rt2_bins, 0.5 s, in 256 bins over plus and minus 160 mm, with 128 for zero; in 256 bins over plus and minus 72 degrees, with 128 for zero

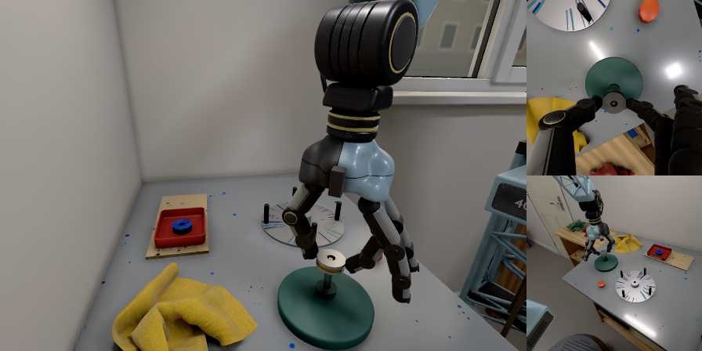R 575 -147 104, 0 0 -100, -57 82 0, 39, tips 0 -32 176, 30 106 172, 0 30 178, -30 94 176. Camera 836 87 361, -47 -79 -38, -87 50 3

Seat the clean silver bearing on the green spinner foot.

0 129 128 139 132 131 127 180 128 125 128 128 133 125 128 131 128 128 136 124
